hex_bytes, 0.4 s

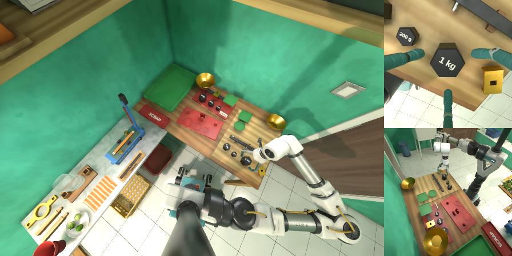R 366 852 130, 0 100 0, 83 0 -56, 83, tips 0 -48 199, 41 24 199, -41 24 199. Camera 935, -1 92 39, 100 1 0

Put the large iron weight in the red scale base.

8047F986C7EA80C7E29998007F68148348138197CC813819
